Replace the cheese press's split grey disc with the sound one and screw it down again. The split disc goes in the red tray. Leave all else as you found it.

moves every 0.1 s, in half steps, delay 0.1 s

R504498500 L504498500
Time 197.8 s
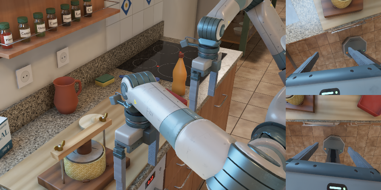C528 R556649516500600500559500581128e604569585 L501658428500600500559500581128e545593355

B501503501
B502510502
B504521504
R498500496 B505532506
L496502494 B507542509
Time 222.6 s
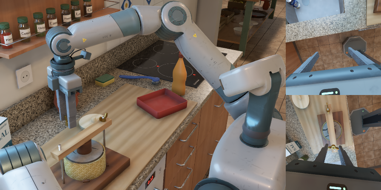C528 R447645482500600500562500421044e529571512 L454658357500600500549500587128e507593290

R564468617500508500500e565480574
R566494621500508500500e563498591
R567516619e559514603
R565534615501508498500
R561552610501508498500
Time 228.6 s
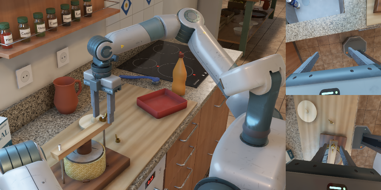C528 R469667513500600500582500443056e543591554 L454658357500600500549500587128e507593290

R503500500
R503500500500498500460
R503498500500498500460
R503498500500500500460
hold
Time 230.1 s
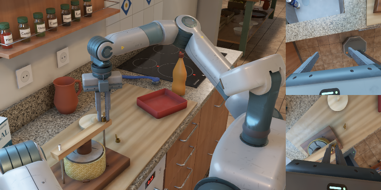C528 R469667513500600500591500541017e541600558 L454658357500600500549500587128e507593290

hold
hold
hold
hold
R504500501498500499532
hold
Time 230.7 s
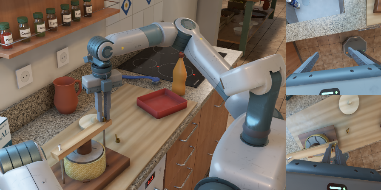C528 R469667513500600500585500553017e541601559 L454658357500600500549500587128e506593290

hold
hold
R516496494
R540494485e520488507
R559492486e534484514
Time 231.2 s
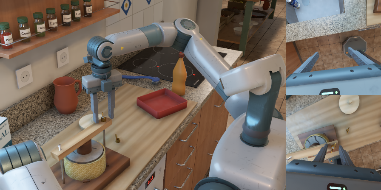C528 R470667512501600500585500553049e542601559 L454658357500600500549500587128e507593290

R566494498
R557496521
R537498544500500500500
R511498560
R485498566
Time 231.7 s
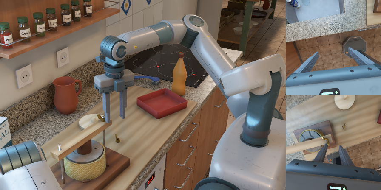C528 R480666515500600500585500553049e551600565 L454658357500600500549500587128e507593290

R462498554
R447500533
R446500500e458500473
R458498470
R478496448
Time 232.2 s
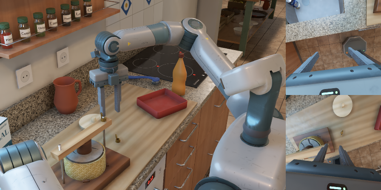C528 R472666522501600500585499553048e545602562 L454658357500600500549500587128e506593290

R505496435
R530498440
R554498455
R562498483
R558496515
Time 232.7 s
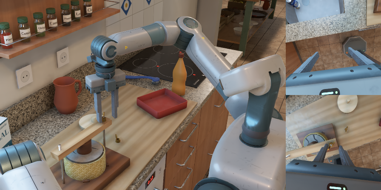C528 R475666511500600501585500553049e545599561 L454658357500600500549500587128e507593290

R540498541e541504529
R516498560e531508525
R488498565
R464500558
R450500536
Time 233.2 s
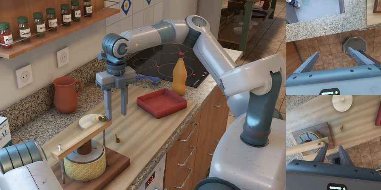C528 R479666520500600500585500553049e551601565 L455658357500600500549500587128e506593290

R444500507
R457498474
R474496450
R502496438e479484475
R528496436
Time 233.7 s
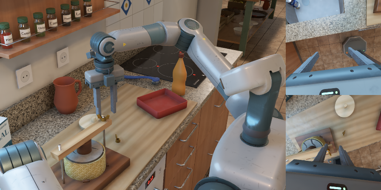C528 R470666518501600500585499553048e543601560 L454658357500600500549500587128e506593290

R549498452
R562498475
R557496509
R544498539
R520498558
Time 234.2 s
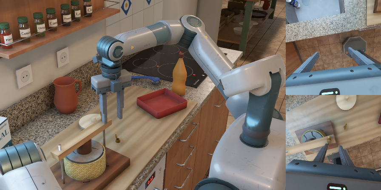C528 R479666512500600500585500553049e549599563 L454658357500600500549500587128e507593290

R493500569e517512517
R468500558
R449498540
R446498510
R453498479
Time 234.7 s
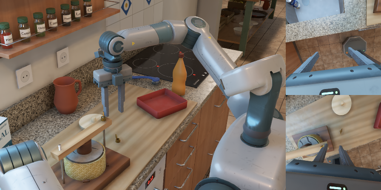C528 R475666523500600500585500553048e548602564 L454658357500600500549500587128e506593290

R472498453
R496498436
R522498437
R549496449e513484499
R560496474e528488513
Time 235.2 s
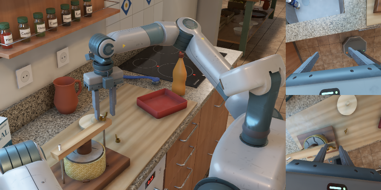C528 R472666513500600500585500553049e543600560 L454658357500600500549500587128e507593290

R561496504e540494523
R544498534e541504529
R524500556
R498500565
R471500561
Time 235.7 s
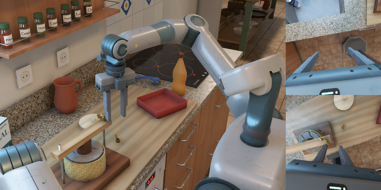C528 R480665516500600500585500553049e551600565 L455658357500600500549500587128e507593290

R453498542
R444498517
R453498484
R470498456
R493498441e473486473
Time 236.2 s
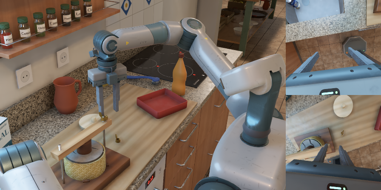C528 R471665521501600500585499553048e544602562 L454658357500600500549500587128e506593290

R519498435e490480480
R543496447
R559496469
R533498494
R476504513
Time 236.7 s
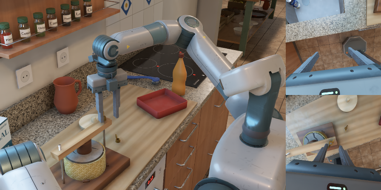C528 R476665510500600501585500553049e546599561 L454658357500600500549500587128e507593290

R443506518
R449504513
R477502505
hold
hold
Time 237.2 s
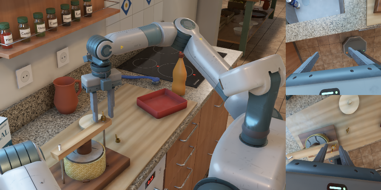C528 R469666513501600500585499553049e541601558 L454658357500600500549500587128e507593290

hold
hold
hold
hold
R502498501
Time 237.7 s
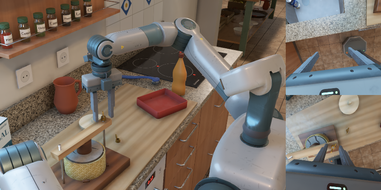C528 R469666513500600500585500553049e541601558 L454658357500600500549500587128e507593290

hold
hold
hold
R503500500500544500500e502486494
R503500500500580500460
R504498501500576500460
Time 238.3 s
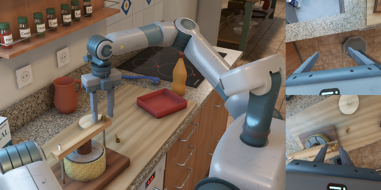C528 R469666513500600500591500542049e541599558 L454658357500600500549500587128e507593290

R504498501500544500460
R502496501499514502482
hold
R503492500499490502500
R503486500502482501500
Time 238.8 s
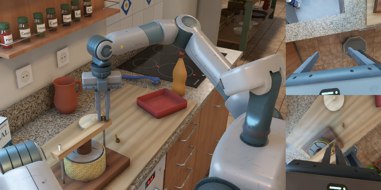C528 R469666513501600500599500517017e542598557 L454658357500600500549500587128e506593290

R503486500502482501500
hold
R503488500499496502500
hold
R502500501
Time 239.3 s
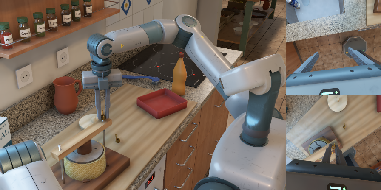C528 R469665513500600500597500525017e542598557 L454658357500600500549500587128e507593290

hold
R502490501
R504474501
R514464508500502500500
R533468519500506500500e532482510
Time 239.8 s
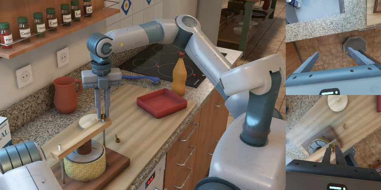C528 R469663513500600500597500525017e542597557 L454658357500600500549500587128e507593290

R557494533500510500500e552492530
R580530547500514500500
R589568551500516500500
R584596550500518500500
R575612543500518500500e555554554
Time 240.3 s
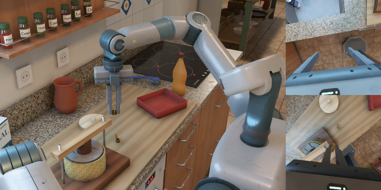C528 R482667521500600500599500516017e556600567 L455658357500600500549500587128e507593290

R560622536500518500500e541558546
R549628528500516500500e528556537
R538634520498518499500
R527628514500516500500
R517616510500514500500
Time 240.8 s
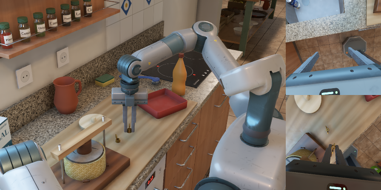C528 R493694527500600500600500503017e562612575 L454658357500600500549500587128e506593290

R511592505500510500500
R506568502
R503542500e489520502
Re493508500
R503504500502500501540
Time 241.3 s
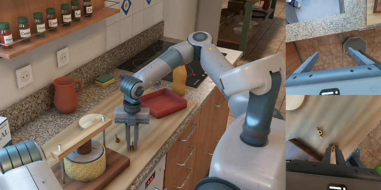C528 R495711528500600500600500498017e560620577 L454658357500600500549500587128e507593290

hold
hold
R502498501
hold
hold
R503484500
